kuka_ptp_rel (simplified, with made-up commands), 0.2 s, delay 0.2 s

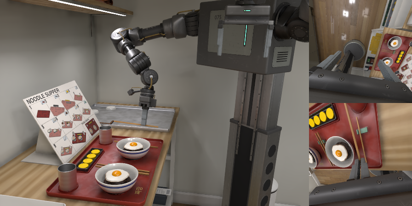R joints 73 50 -115 131 -50 -42 21, 363 -253 919, 24 16 -96, -66 -70 -28, 5. L joints 138 39 -107 139 -70 35 -128, 359 236 1274, 0 0 -100, 66 -75 0, 110. Torso joints 879. Base. Camera 979 696 1324, -56 -79 -26, -82 57 2

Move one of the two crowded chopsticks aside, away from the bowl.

R: PTP_REL {A1 5.22, A2 -4.99, A3 1.23, A4 -6.01, A5 -3.57, A6 9.23, A7 2.29}
R: GRIP(68.1)
L: PTP_REL {A1 0.03, A2 -0.11, A3 0.05, A4 -0.01, A5 0.04, A6 0.05, A7 0.12}
